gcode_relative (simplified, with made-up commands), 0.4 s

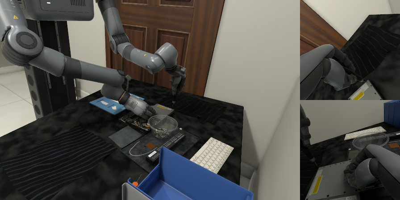R 473 162 533, 25 74 -63, 95 -32 0, 0, tips 17 38 122, 24 50 125, 6 44 71, -13 40 63. L 529 274 624, -7 4 -100, -10 -99 -3, 8, tips 16 -34 123, 24 -57 124, 6 -59 124, -14 -43 56. Base. Camera 883 -468 960, -50 74 -44, 81 59 7

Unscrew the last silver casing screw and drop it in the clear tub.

T2 G91 G1 X-0.8 Y1.3 Z2.7 A-0.9 B0.9 C-36.4 S0.0
